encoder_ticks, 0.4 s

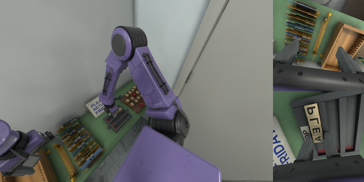R joints 140 13 2 120 -24 -26 -55, 424 -272 22, 1 0 -100, -99 13 -1, 30. L joints 152 12 41 110 -13 -69 71, 420 59 212, 0 0 -100, 0 100 0, 94. Torso joints 705. Base. Head -58 46. Camera 93 -68 632, 37 -59 -72, -85 -53 0
3645,2199,2066,3409,1778,1751,1422,30,3776,2182,2518,3304,1904,1265,2860,94,705,0,0,2048,1389,2571

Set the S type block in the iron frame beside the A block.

3673,2206,2062,3419,1790,1731,1428,30,3776,2182,2518,3304,1904,1265,2860,94,705,0,0,2048,1389,2571
